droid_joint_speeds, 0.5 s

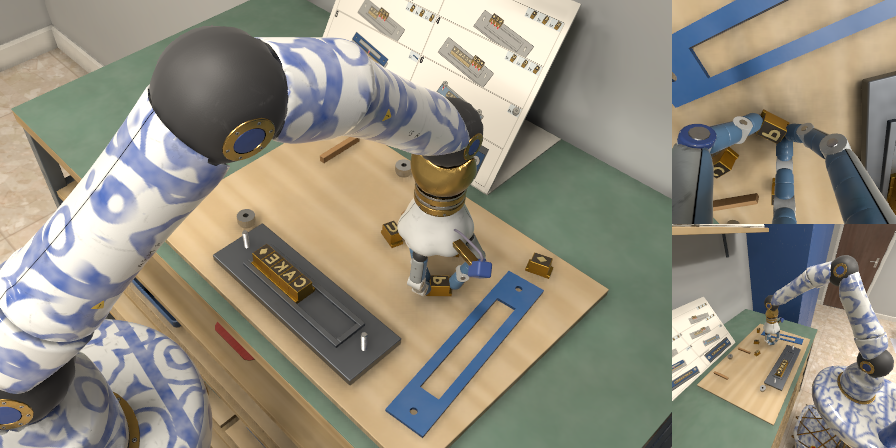R joints 24 37 25 98 -19 49 -134, 540 -41 37, 0 1 -100, -80 60 1, 18, tips 0 -33 146, 7 5 147, -7 5 146. Torso joints 521. Base. Camera 104 -476 778, 39 58 -72, 82 -58 -2

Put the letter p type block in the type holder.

[-0.06, -0.28, -0.06, 0.06, 0.20, 0.17, 0.54, 0.98, 0.000, 0.000, 0.000, 0.000, 0.000, 0.000, 0.000, 0.000, 0.000, 0.000, 0.000, 0.000, 0.000]
